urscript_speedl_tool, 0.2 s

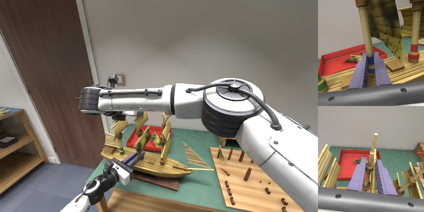R -94 245 495, 27 52 81, 95 0 -32, 23. L -98 491 492, 56 9 83, 83 0 -56, 15. Base. Camera 623, 0 40 92, 100 0 0

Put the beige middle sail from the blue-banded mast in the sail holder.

speedl(in_tool([0.134, 0.002, -0.080, 0.00, 0.00, 0.00]), a=5) # right
rq_move(255) # right
speedl(in_tool([0.000, 0.000, 0.000, 0.00, 0.00, 0.00]), a=5) # left
rq_move(255) # left
set_base([0.000, 0.000, 0.00])
